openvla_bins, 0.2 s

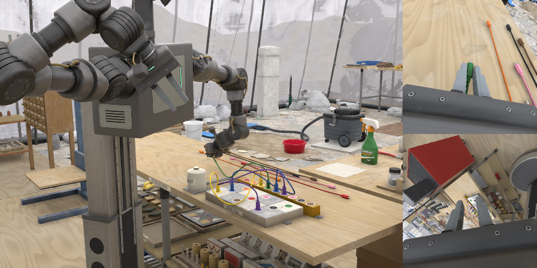R -55 -76 1105, 55 72 42, -80 59 5, 24. L 45 100 2347, -31 36 88, 93 -10 36, 13. Base. Camera 659, -2 -98 -21

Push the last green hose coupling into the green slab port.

128 128 128 128 128 128 56 130 123 122 125 128 127 0 128 128 128
